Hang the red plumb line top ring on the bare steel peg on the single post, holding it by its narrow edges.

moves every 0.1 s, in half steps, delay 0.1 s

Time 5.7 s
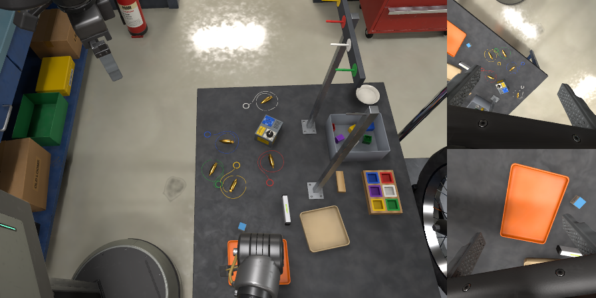C565 R513738269500600500455500589110e497648215 L437625358500600500455500589110e375569344

hold
B501500496
B502500485
B505500471
R503502495 B507500457
L507500494 B509500445
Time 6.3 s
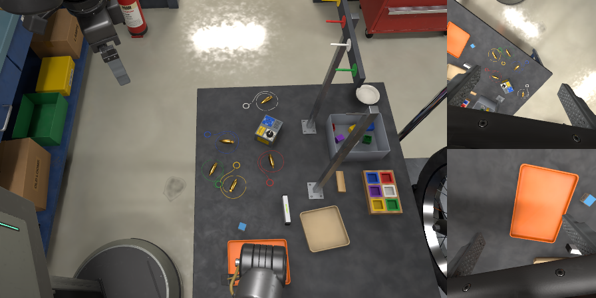C565 R514738261500600500460500592110e496648209 L443625354500600499460501592110e379569344

R503502495 L507500494 B510499435
R499500496 B511499429
B512499427
L498498499 B512499427
B511499430
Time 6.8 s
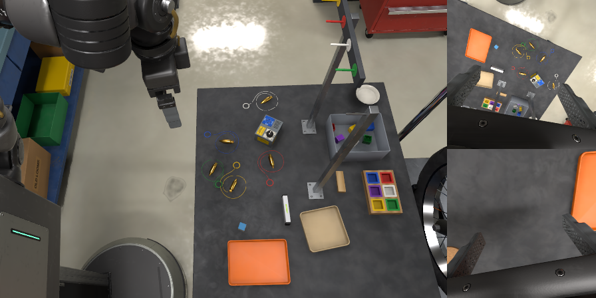C565 R517738223500600500484500599110e487648179 L473625330500600500484500599110e406569337

R500500500 B510499436
B509499445
B507500458
R499498504 L495500505 B505500470
B503500484
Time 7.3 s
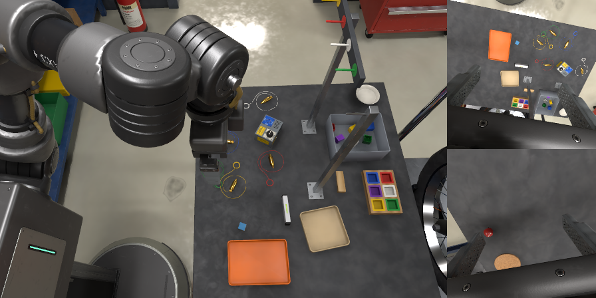C565 R513738192500600500505500600110e472648154 L491625306500600500505500600110e429569326

R500498506
hold
L499500502
hold
hold
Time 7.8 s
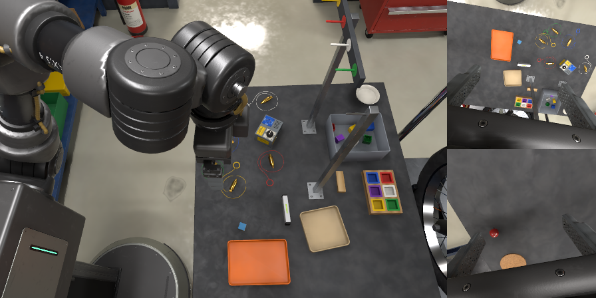C565 R512738190500600500507500600110e470648151 L492625305500600500507500600110e432569325

hold
hold
hold
L506518507500506500460
L512540514500512500460e508508541
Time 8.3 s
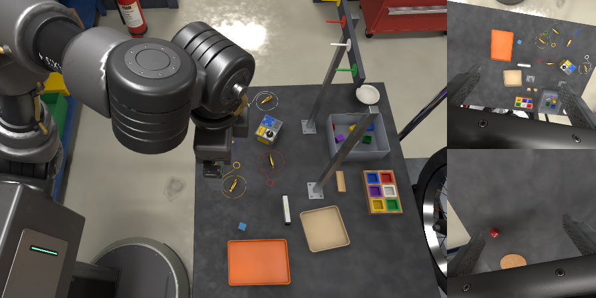C565 R512738190500600500507500600110e471648151 L492625305500600500507500600110e432569325

L520566524500520500460e519518559
L526582530500526500460
L532594535498530500460
L532598535498530499468
L531602533500532498500
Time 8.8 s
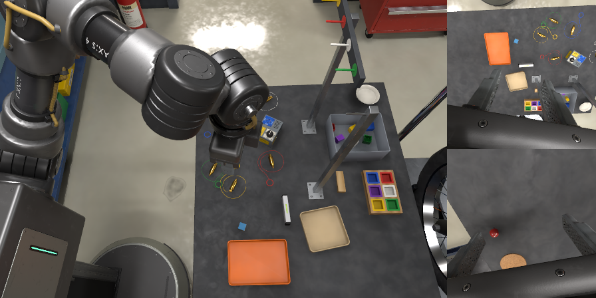C565 R512738190500600500507500600110e471648151 L498645312499600500528501596050e439575339

L529600532500532498500e548554550
L529598532500532500500e554564550
L529600534500532500500
L532600535500530498500e545562538
L529602534500530498500e544570536
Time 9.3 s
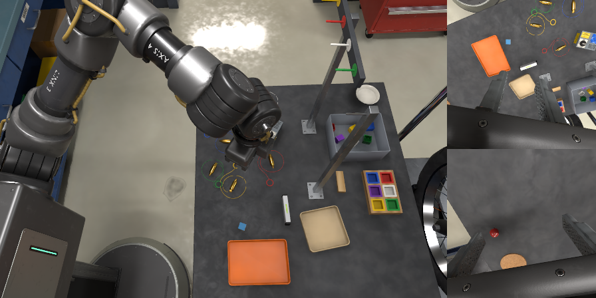C565 R512738190500600500507500600110e470648151 L507675322499600500557501582040e454593355

L529602532500532500500e546580536
L529600532500532500500e543576530
L531602531500532498500e538578528
L529602532501530498500e534574520
L529602532501530498500e532580519
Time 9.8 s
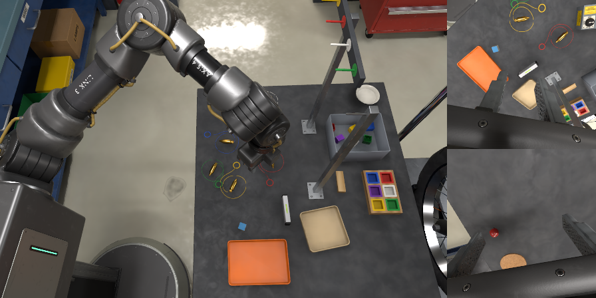C565 R512738190500600500507500600110e470648151 L515702330499600500578501563040e465614362

L529600532500532498500e529582517
L527602532500532500500e526580512
L528602530500530500500e524582506
L528602530500530498500e523584502
L528602528500532498500e519586501
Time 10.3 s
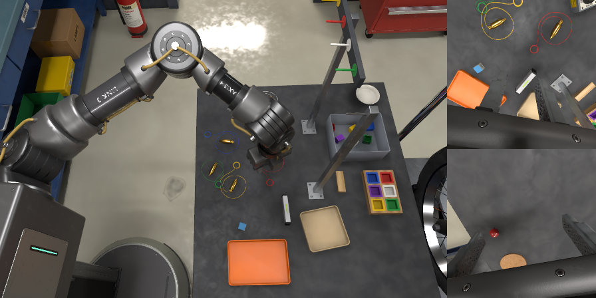C565 R512738190500600500507500600110e470648151 L522727338499600499591501541040e471631364

L526602529500532498500
L526602529501530498500
L525600525501530498500e515578478
L522594521500528500500
L517576516500522500500
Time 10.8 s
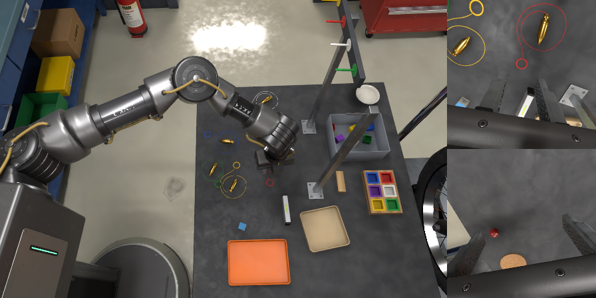C565 R512738190500600500507500600110e470648151 L528756346499600500599501511040e477656360

L513554511500516498500e506550484
L507528504500510498500
hold
hold
hold
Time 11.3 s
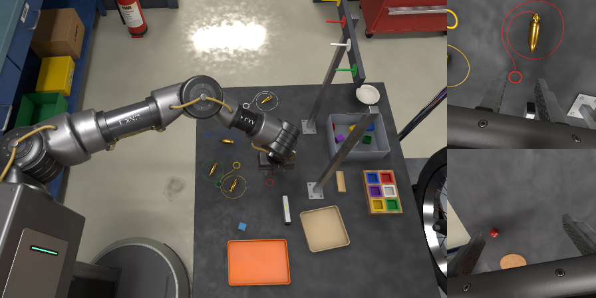C565 R512738190500600500507500600110e471648151 L530764347500600500600500503040e478663357

L500498500
hold
L499504496
L497514488
L496524483
L493534479
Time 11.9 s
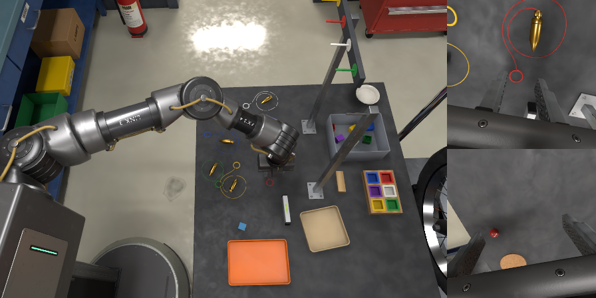C565 R512738190500600500507500600110e471648151 L530766346500600500600500503040e478663357

L495538481
L497536486
L498530492
L497522497
L498514499
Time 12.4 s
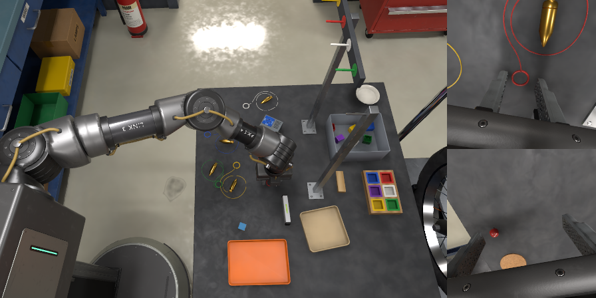C565 R512738190500600500507500600110e471648151 L529775342499600500600501503040e478671353

L500508498
hold
L500502500
L500500500500500500460
hold
hold
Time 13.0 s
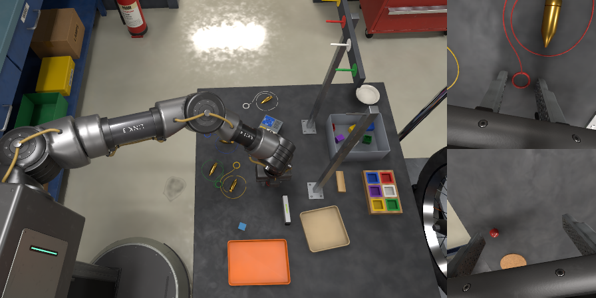C565 R512738190500600500507500600110e471648151 L529776342500600500600500503037e478672352

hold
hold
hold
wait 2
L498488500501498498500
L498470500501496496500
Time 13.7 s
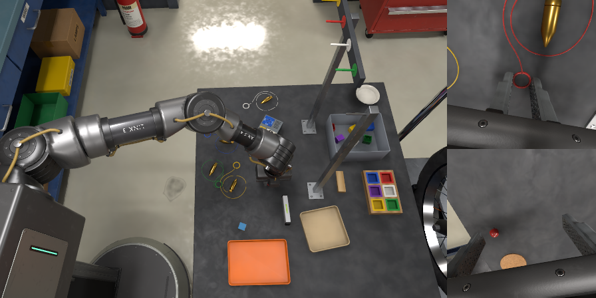C565 R512738190500600500507500600110e471648151 L529775342500600500600500503025e478671353

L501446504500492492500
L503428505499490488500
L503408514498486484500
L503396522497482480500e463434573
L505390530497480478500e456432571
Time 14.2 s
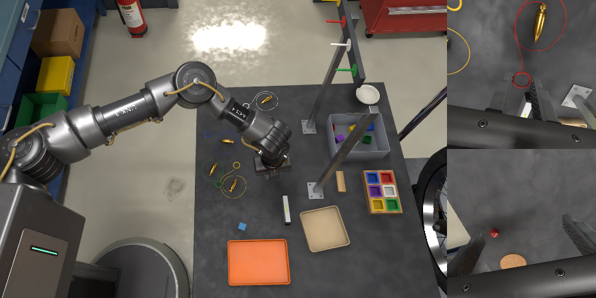C565 R512738190500600500507500600110e471648151 L530755345513599500598487515026e472657368

L506388533497480478500e453438566
L507388535495480479500e448448563
L509388537494480477500e446450557
L507390535494482477500
L506388532494482477500
